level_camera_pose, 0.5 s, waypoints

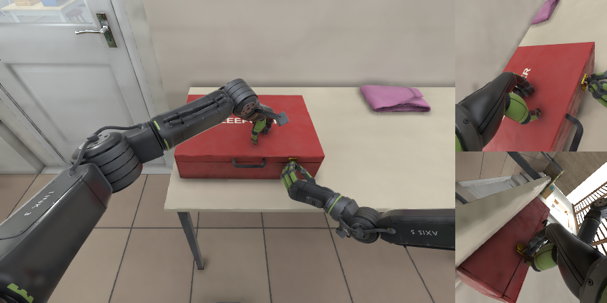R 197 522 399, -9 2 100, -99 14 -9, 11, tips 17 32 124, 20 59 125, 4 57 125, -13 54 121, -28 56 109. L 102 479 501, 1 100 2, -59 2 -81, 40, tips 15 -19 124, 21 -74 125, 4 -75 125, -13 -75 122, -27 -77 109. Base. Head 0 48. Camera 615, 0 74 67, 100 0 0
R549631350491502600401514491011t500500500i500500500m500500500r500500500l500500500 L525620375501600502441502419040t500500500i500500500m500500500r500500500l500500500 B500500500 E500500

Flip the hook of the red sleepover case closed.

R549631350491502600401513491031t498492500i501510500m500512500r500515500l500516500 L526623375502600504442504419026t504492500m500499500r500501500
